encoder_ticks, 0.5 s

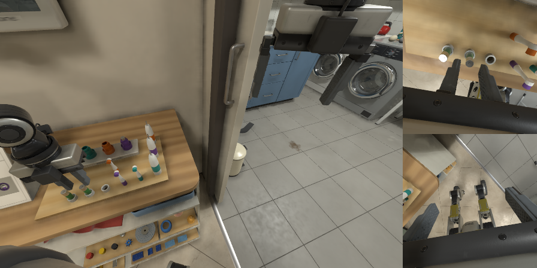R joints 129 28 -102 97 -55 93 -114, 393 -89 1169, 0 0 -100, 0 -100 0, 110. L joints 14 118 -43 135 92 -52 62, 239 392 924, 0 0 -100, 52 -85 0, 31. Torso joints 427. Base. Camera 120 17 1303, 70 15 -70, 21 -98 0
3517,2367,887,3152,1419,3110,756,110,2206,3395,1555,3590,3097,1459,2754,31,427,0,0,2048

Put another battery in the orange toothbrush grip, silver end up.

3517,2367,887,3153,1419,3110,756,110,2180,3363,1546,3581,3047,1470,2782,31,427,0,0,2048
